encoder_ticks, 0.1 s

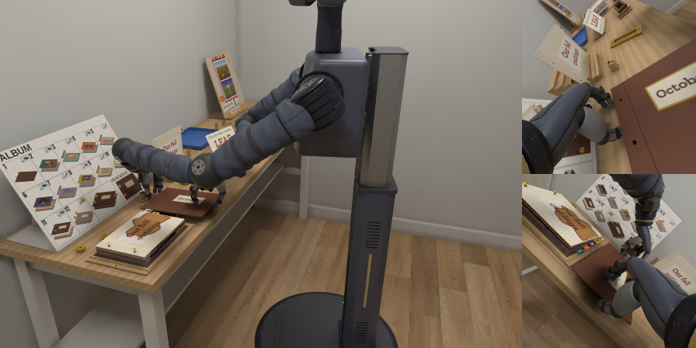R joints 51 11 -97 114 0 -101 95, 405 61 834, 23 2 -97, 97 6 23, 48, tips 13 19 123, 24 82 125, 6 82 125, -10 40 66, -21 39 60. L joints 54 3 -39 48 68 -80 -70, 607 4 825, -1 -1 -100, 7 100 -1, 49, tips 19 -14 124, 24 -78 125, 6 -79 125, -10 -40 66, -21 -39 60. Torso joints 700. Base. Camera 73 1186 1436, 13 -91 -40, -99 -14 -1
2631,2170,945,3350,2042,901,3124,48,13,19,123,24,82,125,6,82,125,-10,40,66,-21,39,60,2662,2088,1604,2593,2822,1136,1246,49,19,-14,124,24,-78,125,6,-79,125,-10,-40,66,-21,-39,60,700,0,0,2048

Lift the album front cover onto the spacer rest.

2632,2168,947,3358,2041,890,3121,42,13,25,123,24,82,125,6,83,125,-10,40,66,-21,39,59,2670,2084,1605,2584,2822,1135,1248,49,23,-15,125,24,-79,125,6,-79,125,-10,-40,66,-21,-39,60,700,0,0,2048
